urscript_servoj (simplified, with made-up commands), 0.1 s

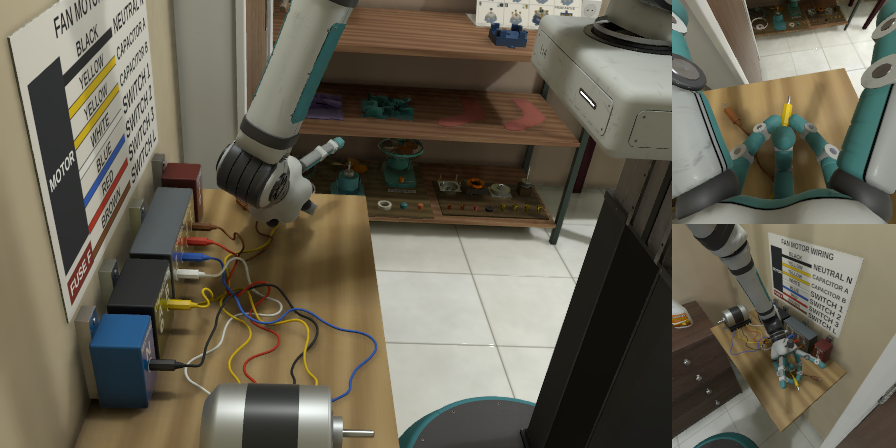R joints -17 66 92 128 -66 123, 527 -42 42, -14 -80 -59, -50 57 -65, 87, tips 0 -119 127, 112 -36 129, 7 12 146, 12 -17 93, -12 -1 146. Torso joints 863. Base. Camera 492 847 556, -4 -85 -53, -100 1 7
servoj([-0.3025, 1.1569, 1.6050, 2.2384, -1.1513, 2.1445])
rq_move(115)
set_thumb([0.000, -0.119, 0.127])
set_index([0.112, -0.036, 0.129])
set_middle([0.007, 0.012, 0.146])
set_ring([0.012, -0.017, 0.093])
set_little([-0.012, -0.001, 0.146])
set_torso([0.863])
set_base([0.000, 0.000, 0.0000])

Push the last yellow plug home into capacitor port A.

servoj([-0.3550, 1.1222, 1.7123, 2.1426, -1.0935, 2.1944])
rq_move(139)
set_middle([0.001, 0.007, 0.142])
set_little([-0.006, 0.002, 0.143])
